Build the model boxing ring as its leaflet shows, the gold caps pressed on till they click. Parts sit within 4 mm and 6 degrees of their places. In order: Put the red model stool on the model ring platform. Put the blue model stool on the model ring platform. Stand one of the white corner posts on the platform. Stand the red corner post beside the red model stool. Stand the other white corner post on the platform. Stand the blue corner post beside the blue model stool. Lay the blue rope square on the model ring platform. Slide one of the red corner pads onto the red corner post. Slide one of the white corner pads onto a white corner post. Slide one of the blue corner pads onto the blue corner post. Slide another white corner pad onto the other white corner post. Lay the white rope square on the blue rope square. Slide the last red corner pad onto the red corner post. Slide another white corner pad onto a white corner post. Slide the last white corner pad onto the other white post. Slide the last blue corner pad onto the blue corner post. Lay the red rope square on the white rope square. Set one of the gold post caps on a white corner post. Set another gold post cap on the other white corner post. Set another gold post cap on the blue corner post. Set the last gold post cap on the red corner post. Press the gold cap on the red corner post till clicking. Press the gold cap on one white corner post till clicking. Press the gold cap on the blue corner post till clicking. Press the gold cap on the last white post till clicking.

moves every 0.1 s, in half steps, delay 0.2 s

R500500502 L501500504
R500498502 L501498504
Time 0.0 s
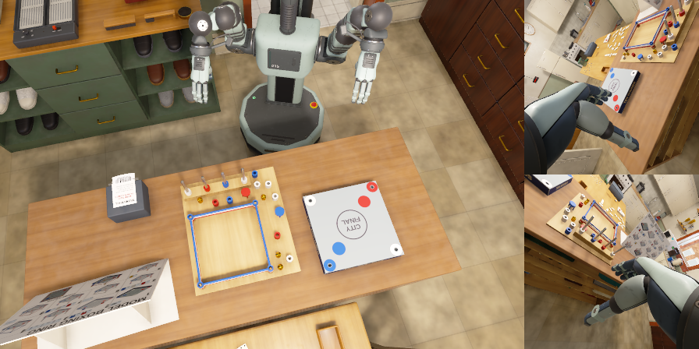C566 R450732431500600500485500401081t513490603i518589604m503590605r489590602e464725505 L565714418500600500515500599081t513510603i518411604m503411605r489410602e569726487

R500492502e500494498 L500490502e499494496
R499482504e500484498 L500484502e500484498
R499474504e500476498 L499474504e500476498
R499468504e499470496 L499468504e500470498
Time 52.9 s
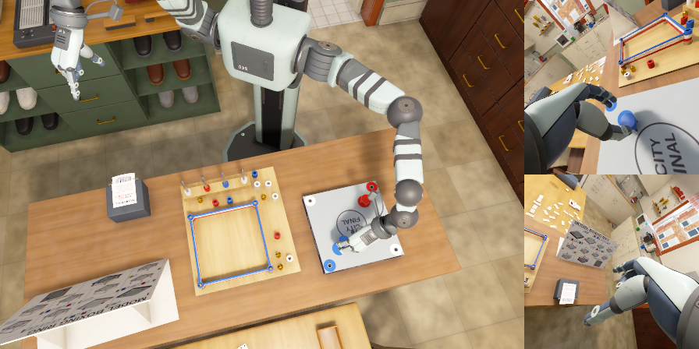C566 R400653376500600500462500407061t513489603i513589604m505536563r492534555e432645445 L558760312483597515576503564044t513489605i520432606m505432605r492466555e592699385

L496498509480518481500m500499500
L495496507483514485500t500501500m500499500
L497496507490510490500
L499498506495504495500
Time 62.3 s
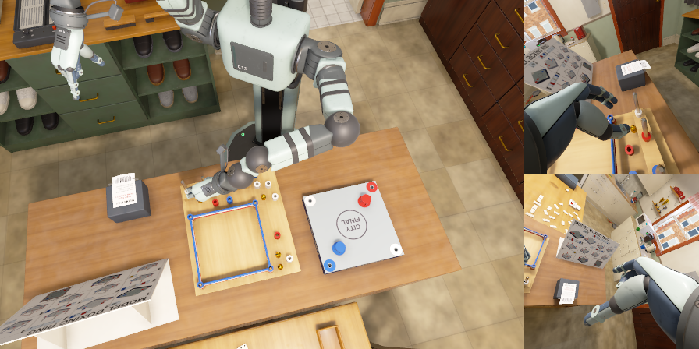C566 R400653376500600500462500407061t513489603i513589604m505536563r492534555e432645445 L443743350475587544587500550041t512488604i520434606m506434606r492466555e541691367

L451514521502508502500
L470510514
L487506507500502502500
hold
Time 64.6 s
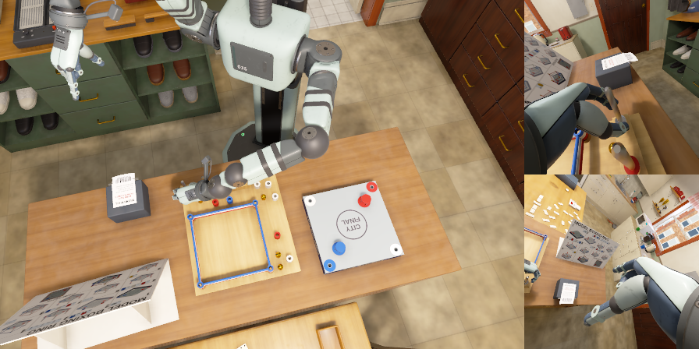C566 R400653376500600500462500407061t513489603i513589604m505536563r492534555e432645445 L431769355477585548590500544035t513484604i520438606m506437605r492466555e528707366

L502512502
hold
hold
hold
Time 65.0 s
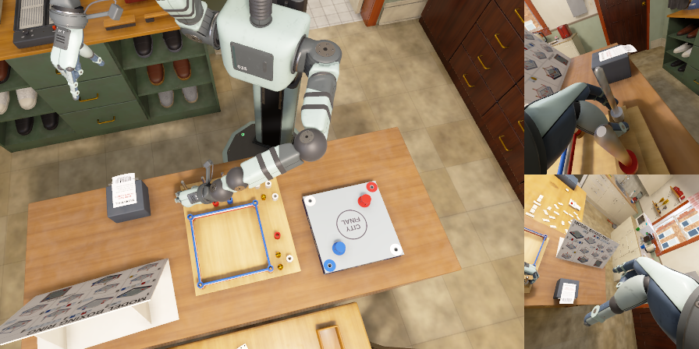C566 R400653376500600500462500407061t513489603i513589604m505536563r492534555e432645445 L431773355476585547590500544034t513484604i520438606m506437605r492466555e528710366

L500498502m499500500e491486504
Le483470505
Lm499500500e479464506
Le479464508
Le471466510
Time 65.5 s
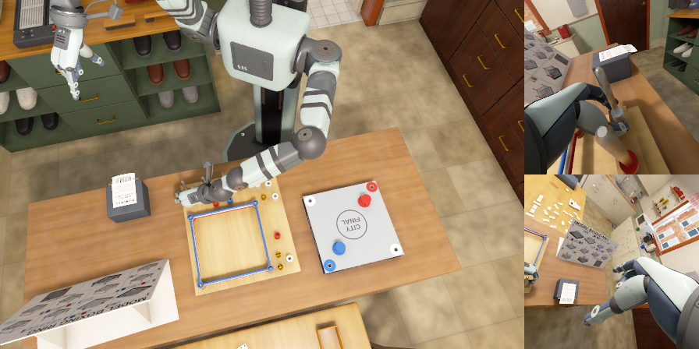C566 R400653376500600500462500407061t513489603i513589604m505536563r492534555e432645445 L431773355477585547590500544034t513484604i520438606m505437605r492466555e527706366

Le470468512
Le468470514
Le466476515
Le465478517
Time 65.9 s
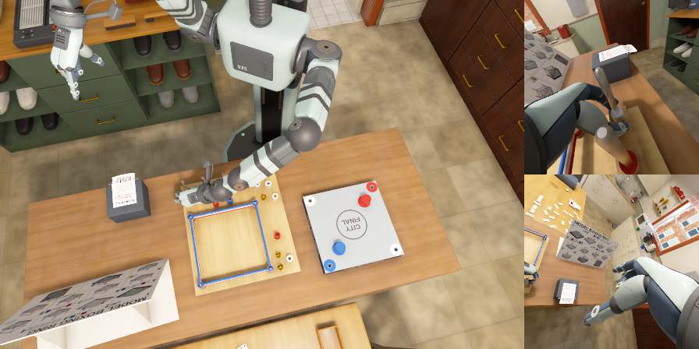C566 R400653376500600500462500407061t513489603i513589604m505536563r492534555e432645445 L431773355477585547590500544034t513484604i520438606m505437605r492466555e522698368

Le463484517
Lm501500500e461486520
Le468492516
hold
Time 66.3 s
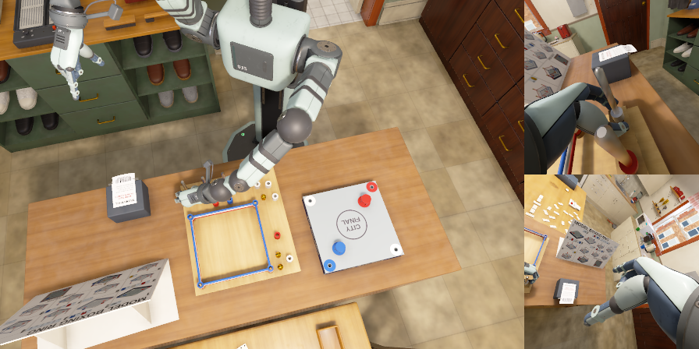C566 R400653376500600500462500407061t513489603i513589604m505536563r492534555e432645445 L431773355477585547590500544034t513484604i520438606m505437605r492466555e513692373

hold
hold
Lt500498500i500503500m500502500
L500498500t500495500i500507500m500506500
Lt500491500i500510500m500509500
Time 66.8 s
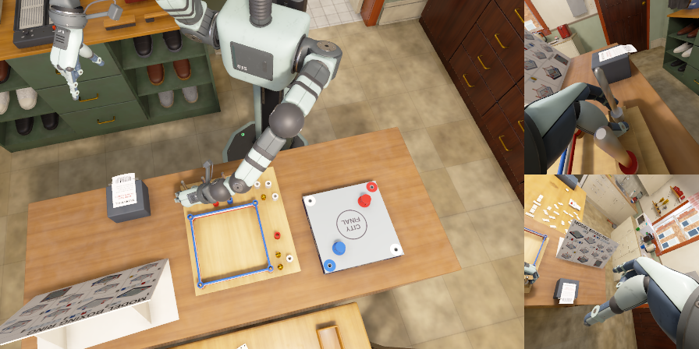C566 R400653376500600500462500407061t513489603i513589604m505536563r492534555e432645445 L431774355477585547590500544034t513484604i520438606m506438605r492466555e511691374

Lt500489500i500507500m500511500
Lt500493500i500507499m499505500
Lt500499500m499504500
Lt500495498i499505498m499503498
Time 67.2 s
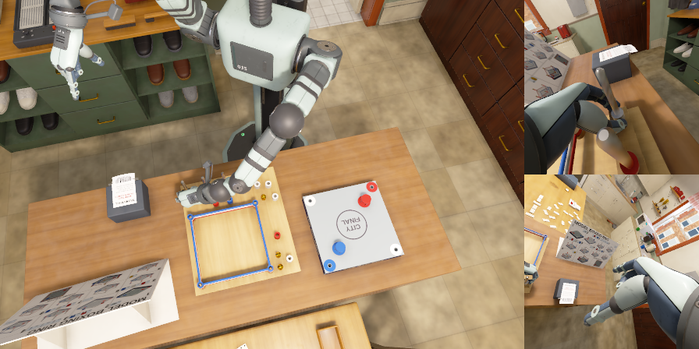C566 R400653376500600500462500407061t513489603i513589604m505536563r492534555e432645445 L431773355477585547590500544019t513477605i520446606m506446605r492466555e511691374

Lt501487496i499507498m500506497r500500498
Lt502481493i498508497m500507496
Lr500500497
Lt502482494i498509497m500508497
